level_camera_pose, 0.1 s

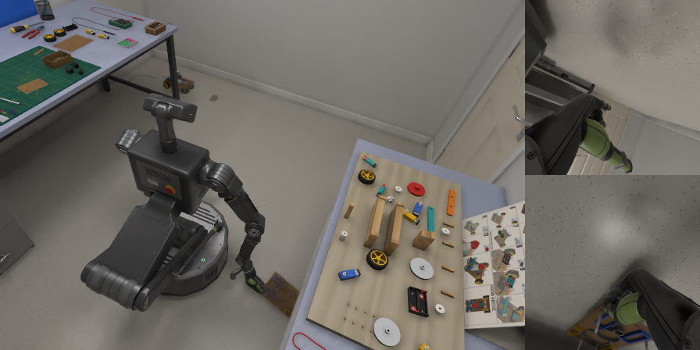R 159 1687 720, 75 33 -58, -26 94 21, 0, tips 15 37 124, 21 51 126, 3 51 126, -13 51 123, -27 49 109. L -185 1530 1421, 77 -10 64, -56 -59 58, 70, tips 15 12 123, 15 -101 125, 6 -44 74, -10 -41 66, -22 -39 59. Base. Camera 1727, 7 73 68, 99 -10 0
R540922430575533442474594521000t500500500i500500500m500500500r500500500l500500500 L454883605577490564444441558070t500500500i500500500m500500500r500500500l500500500 B500500500

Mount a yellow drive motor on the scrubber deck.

R540922430575534443474594521000t508551465i496462475m502488493r502490495l500501500 L454883605577490564444441558069i500496498 B500486500
